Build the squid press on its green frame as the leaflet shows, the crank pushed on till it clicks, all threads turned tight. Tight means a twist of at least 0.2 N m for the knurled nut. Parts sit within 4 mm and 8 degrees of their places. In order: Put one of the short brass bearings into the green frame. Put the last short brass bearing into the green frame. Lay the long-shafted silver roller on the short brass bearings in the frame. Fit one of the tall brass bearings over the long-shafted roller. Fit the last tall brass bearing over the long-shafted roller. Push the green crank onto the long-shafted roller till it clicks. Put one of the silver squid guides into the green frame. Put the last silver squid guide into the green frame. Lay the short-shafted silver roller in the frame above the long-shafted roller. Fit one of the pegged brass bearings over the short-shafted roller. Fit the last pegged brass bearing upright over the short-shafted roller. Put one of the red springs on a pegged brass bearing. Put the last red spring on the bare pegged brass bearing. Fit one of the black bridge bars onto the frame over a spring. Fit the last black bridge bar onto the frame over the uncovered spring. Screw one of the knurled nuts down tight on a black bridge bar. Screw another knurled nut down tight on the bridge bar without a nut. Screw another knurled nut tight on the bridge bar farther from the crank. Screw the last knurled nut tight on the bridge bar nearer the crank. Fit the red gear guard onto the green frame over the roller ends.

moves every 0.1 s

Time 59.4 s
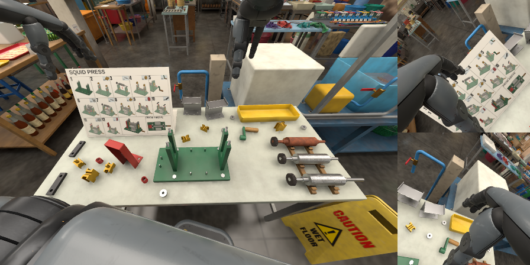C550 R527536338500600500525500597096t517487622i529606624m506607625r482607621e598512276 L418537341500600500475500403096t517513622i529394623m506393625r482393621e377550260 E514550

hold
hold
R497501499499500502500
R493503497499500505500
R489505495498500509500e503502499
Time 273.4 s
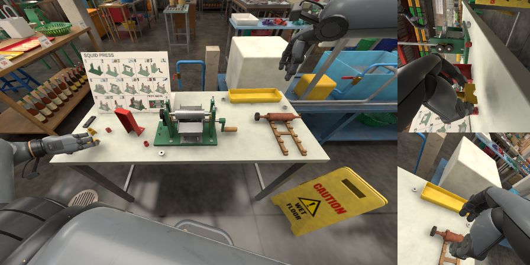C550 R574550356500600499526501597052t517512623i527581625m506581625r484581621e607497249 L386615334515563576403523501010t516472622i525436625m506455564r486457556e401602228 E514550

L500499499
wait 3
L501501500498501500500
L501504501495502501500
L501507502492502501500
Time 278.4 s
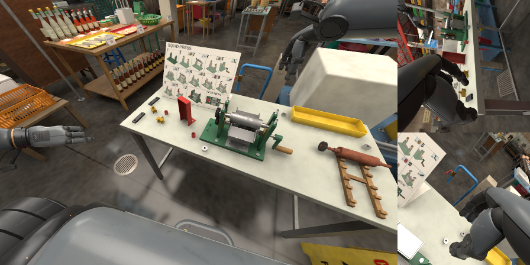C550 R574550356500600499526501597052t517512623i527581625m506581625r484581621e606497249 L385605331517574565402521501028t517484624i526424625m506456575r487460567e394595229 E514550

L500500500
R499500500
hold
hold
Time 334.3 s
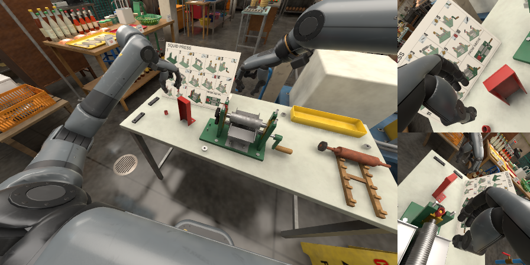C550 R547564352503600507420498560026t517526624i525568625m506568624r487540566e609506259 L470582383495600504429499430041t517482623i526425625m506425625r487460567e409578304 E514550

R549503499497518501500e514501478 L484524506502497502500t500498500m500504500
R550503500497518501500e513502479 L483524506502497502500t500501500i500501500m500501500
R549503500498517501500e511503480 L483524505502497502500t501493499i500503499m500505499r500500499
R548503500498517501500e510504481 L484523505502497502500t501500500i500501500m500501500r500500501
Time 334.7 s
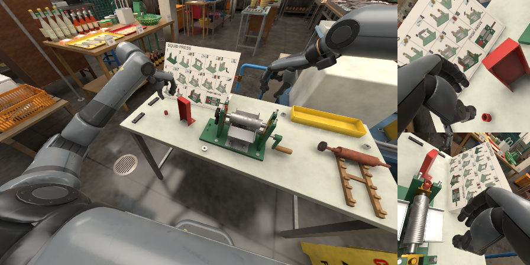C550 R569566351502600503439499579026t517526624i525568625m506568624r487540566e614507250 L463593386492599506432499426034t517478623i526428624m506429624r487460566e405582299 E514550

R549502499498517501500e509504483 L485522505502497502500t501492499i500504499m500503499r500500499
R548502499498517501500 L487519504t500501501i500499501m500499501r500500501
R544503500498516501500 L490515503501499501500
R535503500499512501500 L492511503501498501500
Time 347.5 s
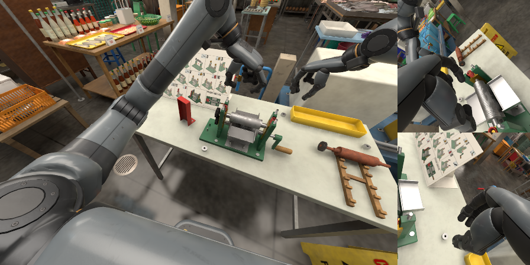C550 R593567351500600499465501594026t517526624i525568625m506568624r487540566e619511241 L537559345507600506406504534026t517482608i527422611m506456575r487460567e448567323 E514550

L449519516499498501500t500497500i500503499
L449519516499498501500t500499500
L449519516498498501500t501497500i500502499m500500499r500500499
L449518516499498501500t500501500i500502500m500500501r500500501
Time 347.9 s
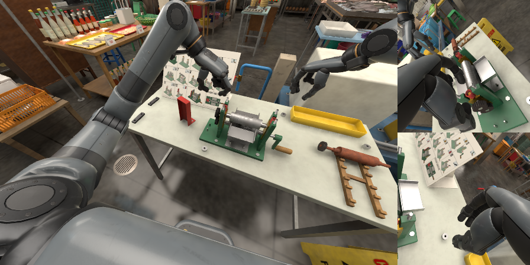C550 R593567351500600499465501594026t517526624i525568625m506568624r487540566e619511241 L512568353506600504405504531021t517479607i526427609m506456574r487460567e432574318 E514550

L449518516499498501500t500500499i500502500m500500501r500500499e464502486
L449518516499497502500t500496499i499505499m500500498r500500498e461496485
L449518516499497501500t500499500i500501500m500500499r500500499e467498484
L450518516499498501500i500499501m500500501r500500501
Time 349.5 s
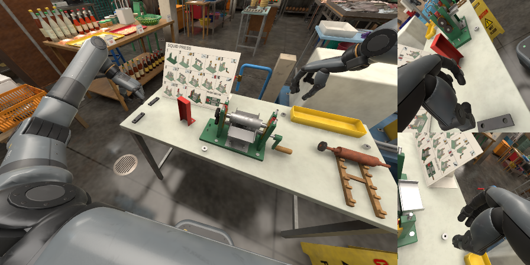C550 R593567351500600500465501594026t517526624i525568625m506568624r487540566e619511241 L425600380503600500402503518019t517478608i526429609m506456575r487460567e401568302 E514550

L479527507e505502505
L492521503
L498512500
hold
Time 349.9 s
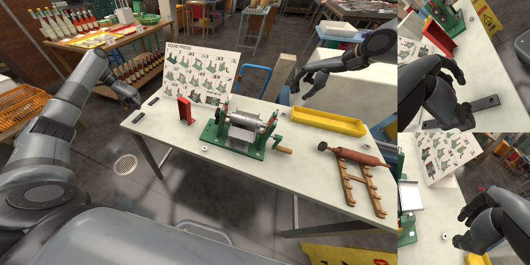C550 R593567351500600499465501594026t517526624i525568625m506568624r487540566e619511241 L419609381503600499401503517019t517478608i526429609m506456575r487460567e402569303 E514550

L501500500
hold
L501501500
L501507501
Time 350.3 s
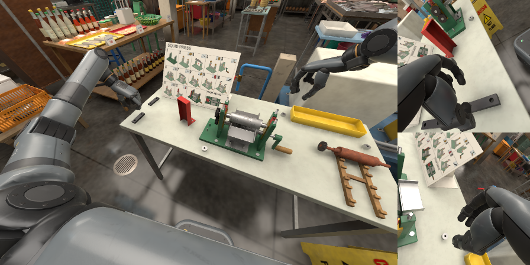C550 R593567351500600499465501594026t517526624i525568625m506568624r487540566e619511241 L419609382502600499401502517019t517478608i526429609m506456575r487460567e402569303 E514550

L501515501
L501524502
L501530502
L501528501
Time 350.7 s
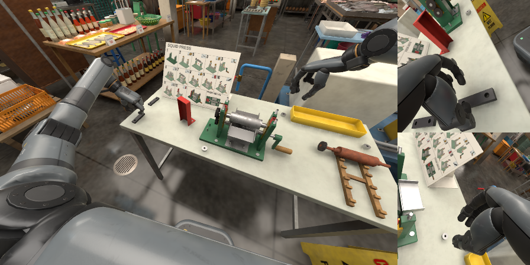C550 R593567351500600499465501594026t517526624i525568625m506568624r487540566e619511241 L420619382503600499401503517019t517478608i526429609m506456575r487460567e405572304 E514550

L500523500
L500517499
L500512499
L500506500
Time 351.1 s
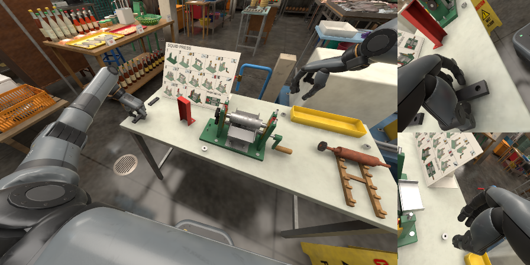C550 R593567351500600499465501594026t517526624i525568625m506568624r487540566e619511241 L420626382503600499401503517019t517478608i526429609m506456575r487460567e406575304 E514550

hold
hold
L500501500t500497500i500503500
Lt500492500i499508500
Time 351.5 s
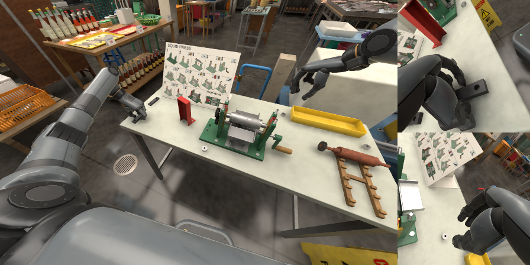C550 R593567351500600499465501594026t517526624i525568625m506568624r487540566e619511242 L420627382502600499401502517017t517477607i526431609m506456575r487460567e406575304 E514550

Lt500491500i500506500
Lt500498500i500502499m500500499r500500499
Lt501496499i500503498m500500497r500500497
Lt501494498i500507497
Lm500500497r500500497
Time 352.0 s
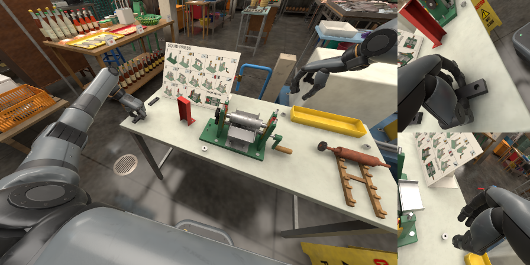C550 R593567351500600499465501594026t517526624i525568625m506568624r487540566e619511241 L420627382502600499401502517008t518471607i525437608m506456572r487460564e406575304 E514550

Lt500493498i499507498m500500497r500500497
Lt500492497i499507497m500500497r500500497
Lt501492497m500500497r500500497
Li499508496m500500497r500500497
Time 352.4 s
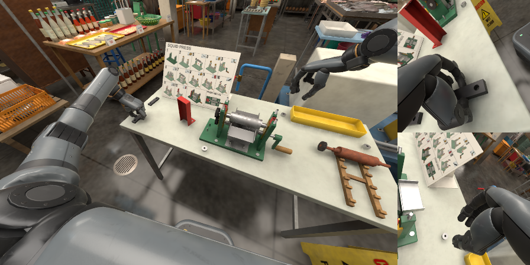C550 R593567351500600499465501594026t517526624i525568625m506568624r487540566e619511242 L420627382502600499401502517007t517470607i525437608m506456569r487460561e406575304 E514550

L500499500
L500490500m500500497r500499498
L500478500
L501462500
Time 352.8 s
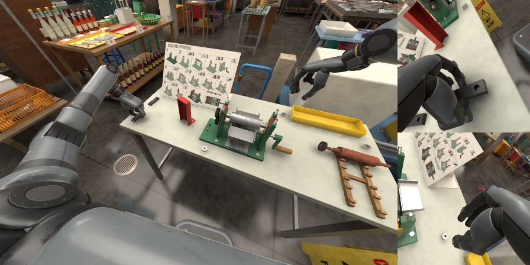C550 R593567351500600499465501594026t517526624i525568625m506568624r487540566e619511241 L420624382502600499401503517007t517470607i525437608m506456566r487459558e405574303 E514550

L505452499m500499498r500499499
L517452496
L530459492
L541469489e493497495
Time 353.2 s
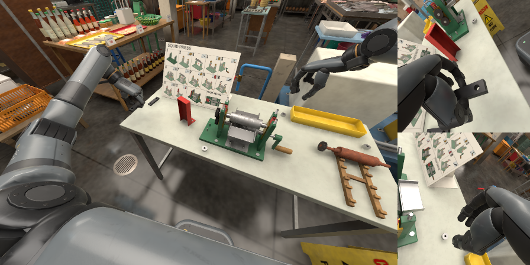C550 R593567351500600499465501594026t517526624i525568625m506568624r487540566e619511241 L427604381502600500401502517007t517470607i525437608m506455563r487458557e402570302 E514550

L549477487e495499496
L552481486
L552483486
L552483486
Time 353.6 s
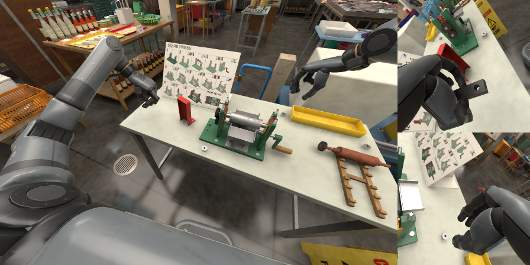C550 R593567351500600499465501594026t517526624i525568625m506568624r487540566e619511241 L448595375502600500401502517007t517470607i525437608m506455563r487458557e401570301 E514550

L552483487
L552482487
L551482487
L552483486
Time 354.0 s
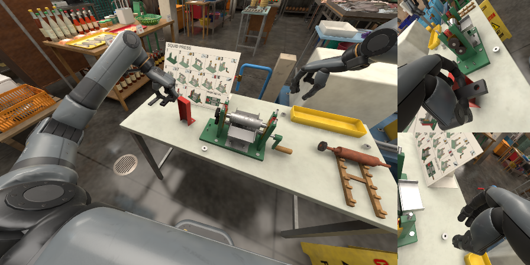C550 R593567351500600499465501594026t517526624i525568625m506568624r487540566e619511241 L468588370502600500401502517007t517470607i525437608m506455563r487458557e406571305 E514550

L552483486
L551482487500499500500
L552482487
L551483487
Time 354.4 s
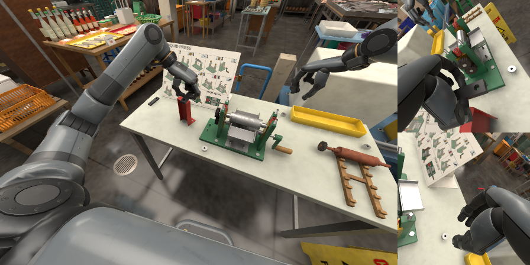C550 R593567351500600499465501594026t517526624i525568625m506568624r487540566e619511241 L493580364501600499401501516007t517470607i525437608m506455563r487458557e416570312 E514550

L552482486
L551482487
L551483487
L549488487
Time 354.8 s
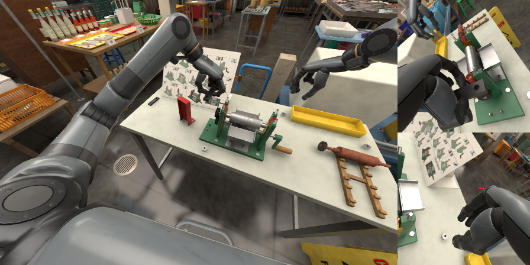C550 R593567351500600499465501594026t517526624i525568625m506568624r487540566e619511241 L516573358501600499401502516007t517470607i525437608m506455563r487458557e429567319 E514550

L544495488
L528506492
L512514496e503503500
L502512499
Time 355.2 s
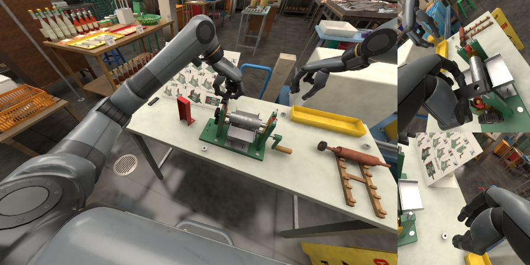C550 R593567351500600499465501594026t517526624i525568625m506568624r487540566e618511241 L529574355501600499401501516007t517470607i525437608m506455563r487458557e436567322 E514550

hold
hold
hold
L499501500500499499500
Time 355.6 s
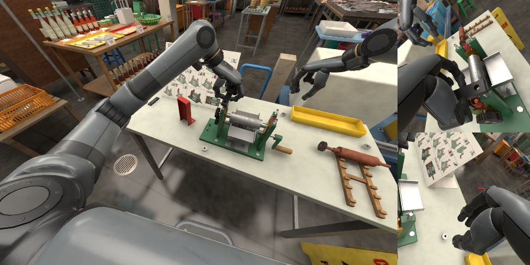C550 R593567351500600499465501594026t517526624i525568625m506568624r487540566e619511241 L529576355502600500401502516007t517470607i525437608m506455563r487458557e436567321 E514550

L498504500501498499500
L498506500
L499506500
hold
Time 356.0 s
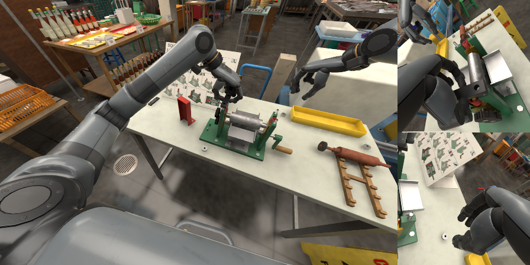C550 R593567351500600499465501594026t517526624i525568625m506568624r487540566e619511241 L528578355503600500401503514007t517470607i525437608m506455563r487458557e435569320 E514550

L500501500
hold
hold
L500504499
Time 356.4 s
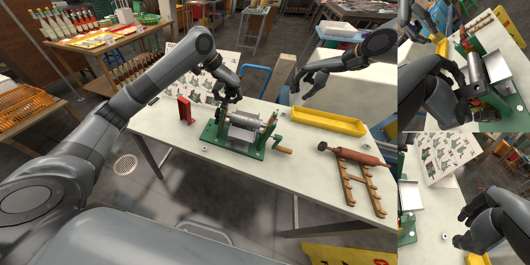C550 R593567351500600499465501594026t517526624i525568625m506568624r487540566e619511241 L528579355503600500401503514007t517470607i525437608m506455563r487458557e435569320 E514550

L500508499
L499509500
L499507500
L500504499
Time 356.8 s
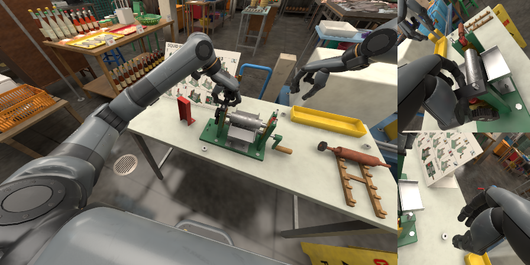C550 R593567351500600499465501594026t517526624i525568625m506568624r487540566e619511241 L528582355503600500401503514007t517470607i525437608m506455563r487458557e434571320 E514550

L500501499
hold
hold
L500500500t501496499i500504498
Lt499500500i500501500
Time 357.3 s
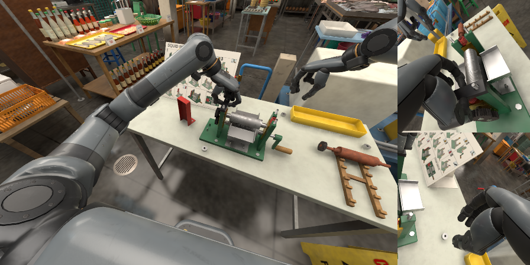C550 R593567351500600499465501594026t517526624i525568625m506568624r487540566e619511241 L528582355503600500401503514008t517470607i525437608m506455563r487458557e434571319 E514550

Lt500501500i500499500
Lt500502500i500498500
Lt500502500i500497500
Lt500503500i500497500
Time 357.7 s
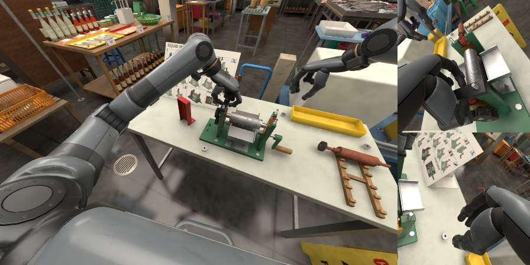C550 R593567351500600499465501594026t517526624i525568625m506568624r487540566e619511241 L528583355503600500401503514011t517473607i526434608m506455563r487458557e434571319 E514550

Lt500504500i500496500m500500501r500500501
Lm500501505r500501505
Lm500500506r500502506
Lm500500506r500502506
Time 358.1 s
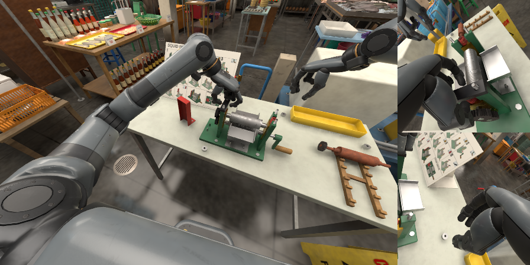C550 R593567351500600499465501594026t517526624i525568625m506568624r487540566e619511241 L528583355503600500401503514016t517476607i526431608m506456568r487460562e434571320 E514550

L500494500t501501501m500500506r500501505
L499484500m500501505
L496477502500498500500
L490474506500494500500m500500502
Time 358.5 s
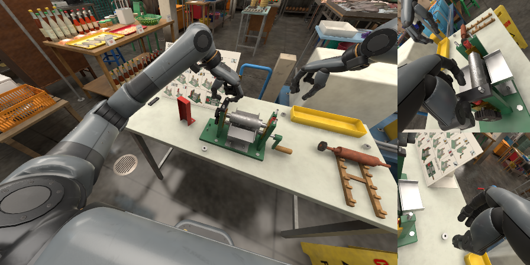C550 R593567351500600499465501594026t517526624i525568625m506568624r487540566e619511241 L527575356503600501401503512017t517477608i526431608m506456574r487460566e434569320 E514550

L486479509500489500500t500502500i500498501
L484490510500485501500
L483499511500482500500r500500501
L482504512500481500500
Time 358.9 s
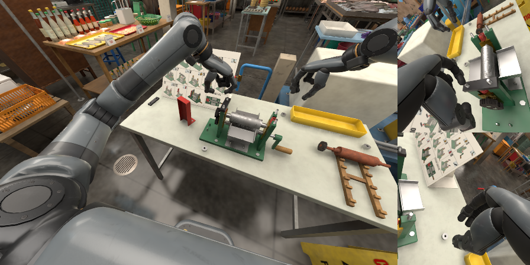C550 R593567351500600499465501594026t517526624i525568625m506568624r487540566e619511241 L521572359502600501400502492019t517479608i526429609m506456575r487460566e429567319 E514550

L480506513500481500500
L479507513500482500500
L479507513500482500500
L479508513500481500500
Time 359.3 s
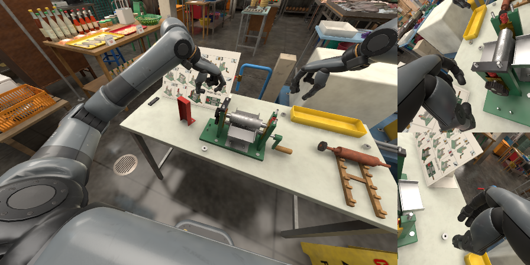C550 R593567351500600499465501594026t517526624i525568625m506568624r487540566e619511241 L511575366502600501408502461020t517479608i526429609m506456575r487460567e421568316 E514550

L480508513500481500500
L479508513500481500500
L479507513500481501500
L479507513500481501500
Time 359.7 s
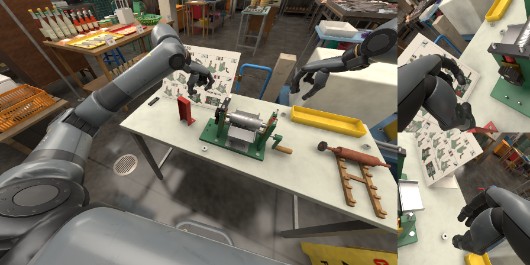C550 R593567351500600499465501594026t517526624i525568625m506568624r487540566e619511241 L502578372501600502422502437020t517479608i526429609m506456575r487460567e415569312 E514550

L479508513500481500500
L479508513500481500500
L479507513500482500500
L480507513501482500500
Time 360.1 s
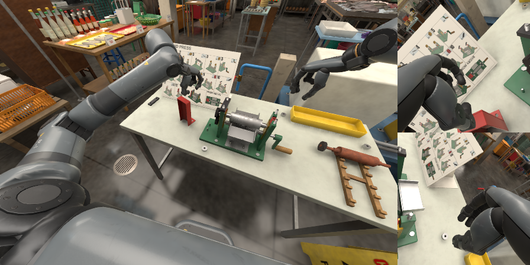C550 R593567351500600499465501594026t517526624i525568625m506568624r487540566e619511241 L493581377501600502443502418020t517479608i526429609m506456575r487460567e411570309 E514550

L479508513501481501500
L479508513500481501500
L480508513500481500500
L479508513500481500500
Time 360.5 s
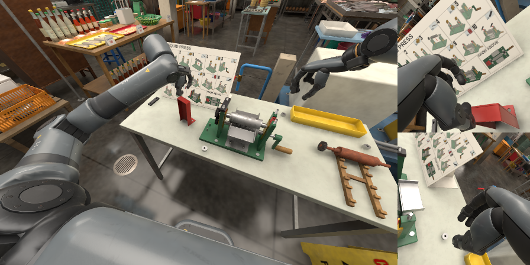C550 R593567351500600499465501594026t517526624i525568625m506568624r487540566e619511241 L484585383500600502469502405020t517479608i526429609m506456575r487460567e409571308 E514550

L479508514500481500500
L479507514500481500500
L479507513500481501500
L480507513500482501500
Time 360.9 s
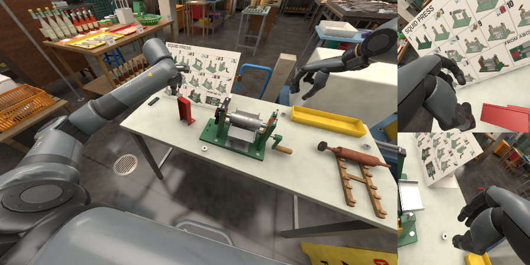C550 R593567351500600499465501594026t517526624i525568625m506568624r487540566e619511241 L476588388500600502493502400020t517479608i526429609m506456575r487460567e409572307 E514550

L480507513500482500500
L479508513501481500500
L479508513501481500500
L480507513500482501500
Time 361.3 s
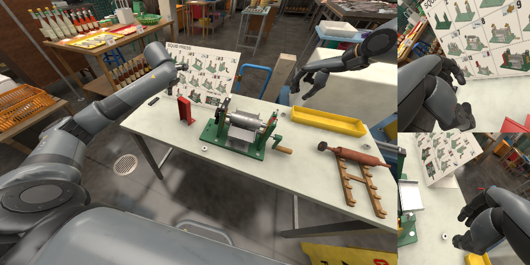C550 R593567351500600499465501594026t517526624i525568625m506568624r487540566e619511241 L467591394499600502521502402020t517479608i526429609m506456575r487460567e410573308 E514550

L480507514500481501500e506498505
L479508514500481500500
L479507513500481500500
L479508513500481500500
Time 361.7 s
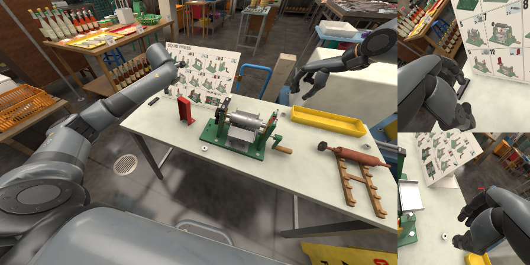C550 R593567351500600499465501594026t517526624i525568625m506568624r487540566e619511241 L457595400499600501551502414020t517479608i526429609m506456575r487460567e413573310 E514550

L480507513501482501500
L479507513501482501500
L480507513500481500500
L479508514500481500500
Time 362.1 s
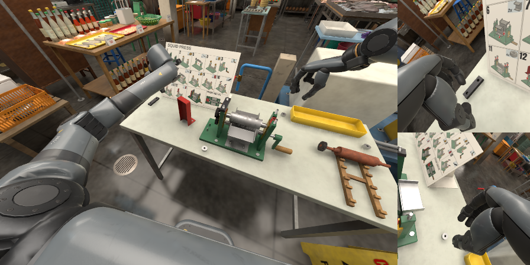C550 R593567351500600499465501594026t517526624i525568625m506568624r487540566e619511241 L448598406498600501573502431020t517479608i526429609m506456575r487460567e418573313 E514550

L480507514500482500500
L479507513500481501500
L479507513501481501500
L479508513501481500500
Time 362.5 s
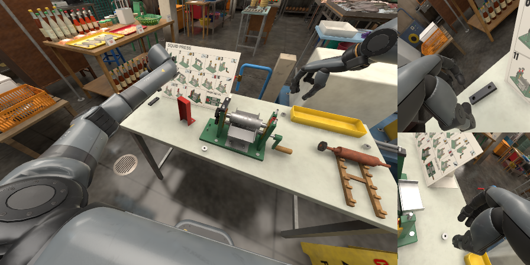C550 R593567351500600499465501594026t517526624i525568625m506568624r487540566e619511241 L440601411497600501587503451020t517479608i526429609m506456575r487460567e426572317 E514550

L481508513501482500500
L483509511500483500500
L487512508500487501500
L492516505501494501500
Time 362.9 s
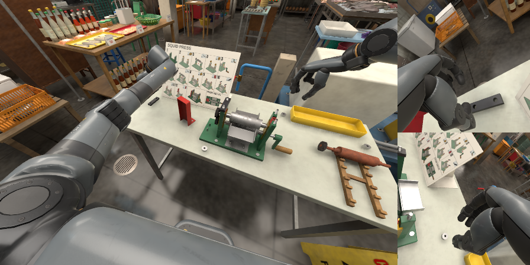C550 R593567351500600499465501594026t517526624i525568625m506568624r487540566e619511241 L432605416497600500597502474020t517479608i526429609m506456575r487460567e436568321 E514550

L496514503
L498508501500500500500
hold
hold
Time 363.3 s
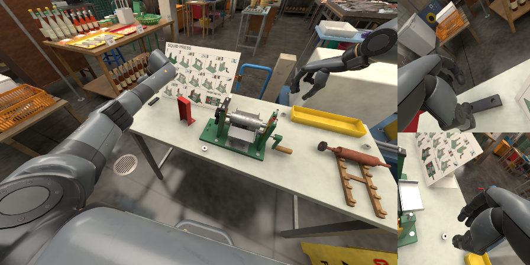C550 R593567351500600499465501594026t517526624i525568625m506568624r487540566e619511241 L431609417497600500597503475020t517479608i526429609m506456575r487460567e437569321 E514550

hold
L500507499
L500515499
L501524500
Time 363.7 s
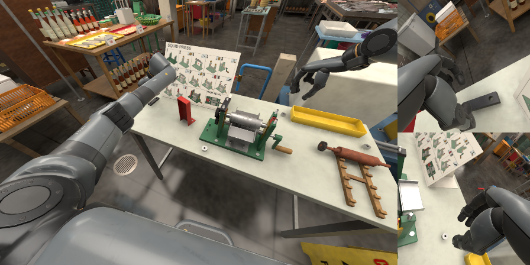C550 R593567351500600499465501594026t517526624i525568625m506568624r487540566e619511241 L432613416497600500597503475020t517479608i526429609m506456575r487460567e438570321 E514550

L501530500e503507498
L500528500
L500523499
L501516499
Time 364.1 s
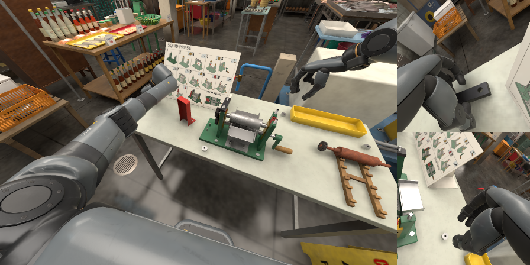C550 R593567351500600499465501594026t517526624i525568625m506568624r487540566e619511241 L432625416497600500597503475020t517479608i526429609m506456575r487460567e440573320 E514550

L500512500
L500506500
L500502500
hold
Lt500497500i500503500
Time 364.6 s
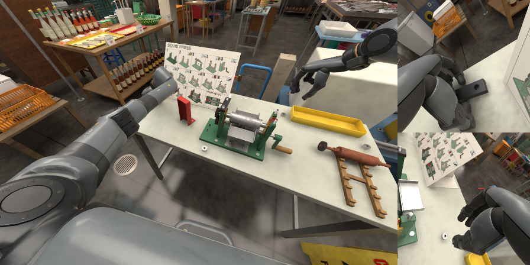C550 R593567351500600499465501594026t517526624i525568625m506568624r487540566e619511242 L432627416497600500597503475020t517479608i526429609m506456575r487460567e441574320 E514550

Lt500491500i499509500
Li499507499
Lt500498499i500502498m500500499r500500499
Lt501496498i500504497m500500497r500500497
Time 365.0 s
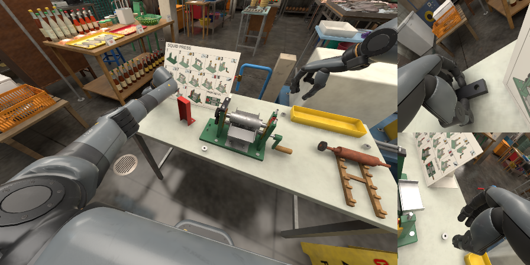C550 R593567351500600499465501594026t517526624i525568625m506568624r487540566e619511241 L432627416497600500597503475010t517472607i526435608m506456574r487460566e441574320 E514550

Lt501494497i500507496
Li500506498m500500497r500500497
Lt501493498i500507498m500500497r500500497
Lm500500497r500500497
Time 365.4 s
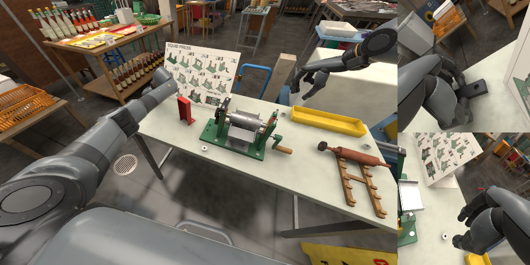C550 R593567351500600499465501594026t517526624i525568625m506568624r487540566e619511241 L432627416497600500597503475007t518471607i525437608m506456571r487460563e441574320 E514550

Lt501492498i500508498m500500497r500500497
Lm500500497r500500497
L500498500t501491497i500508496m500500497
L500490500m500500497r500499498
